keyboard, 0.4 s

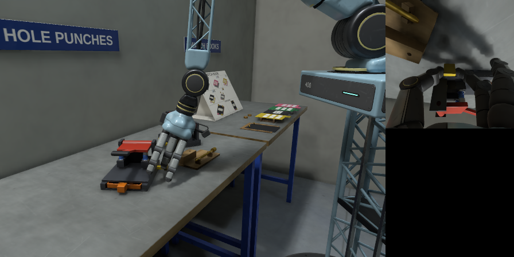R -91 337 824, -36 93 0, -8 -3 -100, 21, tips 0 -24 175, 30 100 175, 0 20 177, -30 97 176. Base. Camera 378, 0 26 96, 100 1 0

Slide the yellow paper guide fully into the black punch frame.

> d3 r1 x2 thumb 0 -26 10 middle 0 38 19
